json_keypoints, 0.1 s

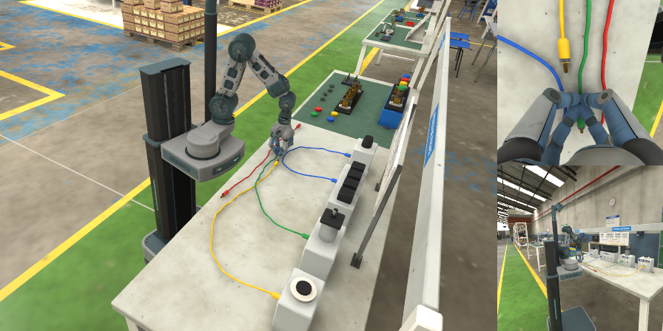R 281 287 17, 1 -1 -100, -84 54 -1, 0, tips 0 -12 157, 11 0 157, 0 6 149, -10 0 150. Base. Camera 919 -820 866, -47 65 -60, 77 64 8
{"arm": {"points": [279.9, 287.5, 137.5, 289.0, 281.4, 17.5, 272.2, 292.3, 17.4], "thumb": [0.0, -12.1, 157.2], "index": [10.6, 0.0, 157.3], "middle": [0.0, 6.4, 149.2], "ring": [-9.5, 0.0, 150.4]}, "base": [0.0, 0.0, 0.000]}

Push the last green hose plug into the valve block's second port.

{"arm": {"points": [279.5, 289.0, 134.9, 288.6, 283.6, 14.9, 271.8, 294.4, 14.8], "thumb": [0.0, 27.8, 122.9], "index": [-41.4, 0.0, 98.9], "middle": [0.0, -28.9, 113.5], "ring": [28.1, 0.0, 113.5]}}
